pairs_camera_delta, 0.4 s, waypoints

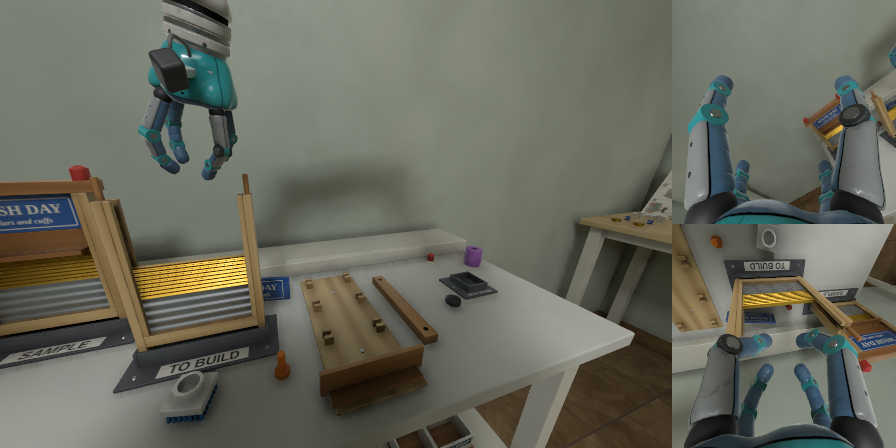R -187 -82 297, -32 83 46, -82 -49 30, 39, tips 0 -26 123, 26 0 123, 0 26 123, -26 0 123. L -443 -199 -82, -23 -22 95, 97 -14 20, 126, tips 0 73 123, 73 0 123, 0 -73 123, -73 0 123. Base. Head -34 17. Camera 319, 0 -96 -30

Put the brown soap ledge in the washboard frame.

R: position x=+90 y=-5 z=-17 rotation rx=+2.6 ry=-0.2 rz=+0.8 grip=+1 thumb thumb_x=+0 thumb_y=+0 thumb_z=+0 index index_x=+0 index_y=+0 index_z=+0 middle middle_x=+0 middle_y=+0 middle_z=+0 ring ring_x=+0 ring_y=+0 ring_z=+0 | L: position x=+0 y=+0 z=+0 | base forward=+0 left=+0 turn_left=+0.0
